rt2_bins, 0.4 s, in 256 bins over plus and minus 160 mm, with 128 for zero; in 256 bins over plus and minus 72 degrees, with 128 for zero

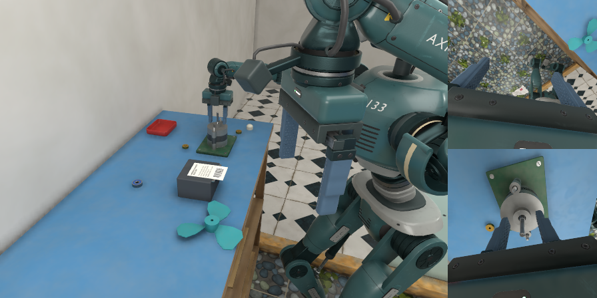R 407 -458 116, 0 0 -100, -90 43 0, 47. L 441 370 415, 0 0 -100, 0 -100 0, 110. Base. Camera 605 673 635, -17 -85 -49, -98 19 1

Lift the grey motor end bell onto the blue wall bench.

0 128 128 121 128 128 128 147 128 128 128 128 128 128 0 128 128 128
